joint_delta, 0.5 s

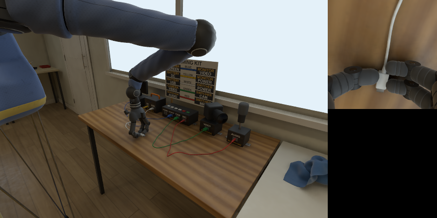R joints 78 54 -113 120 -69 -26 160, 534 -329 0, 2 -9 -100, 100 -9 3, 9, tips 0 -16 156, 15 13 157, -15 17 159. Torso joints 820. Base. Camera -228 -840 540, 84 39 -38, 42 -91 -1

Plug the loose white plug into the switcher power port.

R530537510552501491478491t500511496i500492498m500488496 B500500500
